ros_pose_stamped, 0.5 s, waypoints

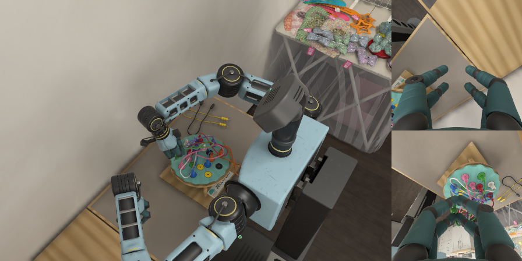R 391 66 274, -24 -26 -94, 69 -72 2, 0, tips 19 -3 131, 19 7 133, -19 4 131, -19 -8 131. L 363 338 230, 0 0 -100, 68 73 0, 30, tips 18 23 131, 19 -23 131, -19 -23 131, -19 23 131. Base. Camera -99 628 1360, 36 -50 -79, -81 -59 0
right_pose: {position: {x: 0.3912, y: 0.0659, z: 0.2740}, orientation: {x: 0.913, y: 0.366, z: -0.161, w: 0.075}}
right_gripper: {position: 0.0000}
right_thumb: {thumb_x: 0.0191, thumb_y: -0.0026, thumb_z: 0.1312}
right_index: {index_x: 0.0186, index_y: 0.0066, index_z: 0.1331}
right_middle: {middle_x: -0.0186, middle_y: 0.0035, middle_z: 0.1310}
right_ring: {ring_x: -0.0186, ring_y: -0.0079, ring_z: 0.1310}
left_pose: {position: {x: 0.3627, y: 0.3377, z: 0.2299}, orientation: {x: -0.366, y: -0.931, z: 0.000, w: 0.000}}
left_gripper: {position: 0.0296}
left_thumb: {thumb_x: 0.0183, thumb_y: 0.0228, thumb_z: 0.1310}
left_index: {index_x: 0.0186, index_y: -0.0229, index_z: 0.1309}
left_middle: {middle_x: -0.0186, middle_y: -0.0233, middle_z: 0.1308}
left_ring: {ring_x: -0.0186, ring_y: 0.0232, ring_z: 0.1314}
base: {forward: 0.0000, left: 0.0000, turn_left: 0.000}

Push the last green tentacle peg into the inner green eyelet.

right_pose: {position: {x: 0.3834, y: 0.0656, z: 0.2379}, orientation: {x: 0.757, y: 0.637, z: -0.111, w: 0.094}}
right_gripper: {position: 0.0004}
right_thumb: {thumb_x: 0.0189, thumb_y: 0.0195, thumb_z: 0.1180}
right_index: {index_x: 0.0186, index_y: -0.0292, index_z: 0.1081}
right_middle: {middle_x: -0.0186, middle_y: -0.0261, middle_z: 0.1102}
right_ring: {ring_x: -0.0186, ring_y: 0.0229, ring_z: 0.1110}
left_pose: {position: {x: 0.3628, y: 0.3379, z: 0.2299}, orientation: {x: -0.366, y: -0.931, z: 0.000, w: 0.000}}
left_thumb: {thumb_x: 0.0183, thumb_y: 0.0229, thumb_z: 0.1310}
left_index: {index_x: 0.0186, index_y: -0.0231, index_z: 0.1309}
left_middle: {middle_x: -0.0186, middle_y: -0.0234, middle_z: 0.1307}
left_ring: {ring_x: -0.0186, ring_y: 0.0233, ring_z: 0.1313}
base: {forward: 0.0000, left: 0.0001, turn_left: 0.000}
